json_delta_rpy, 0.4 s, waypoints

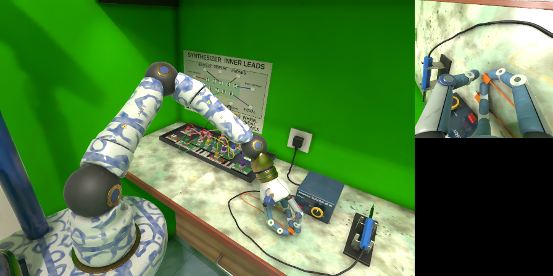R 463 -282 900, -2 -64 -76, 4 76 -64, 20, tips 0 -18 147, 16 9 146, -16 9 147. Base. Camera -34 -445 1427, 61 63 -47, 73 -68 3

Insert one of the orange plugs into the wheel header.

{"arm": {"position": {"x": -4.0, "y": 1.1, "z": -2.6}, "rotation": {"roll": -8.8, "pitch": 0.6, "yaw": 0.0}, "grip": 0.15, "thumb": {"thumb_x": 0.0, "thumb_y": 0.1, "thumb_z": 0.4}, "index": {"index_x": 0.1, "index_y": 0.2, "index_z": 0.1}, "middle": {"middle_x": 0.1, "middle_y": 0.3, "middle_z": 0.1}}, "base": {"forward": 0.0, "left": 0.1, "turn_left": 0.0}}
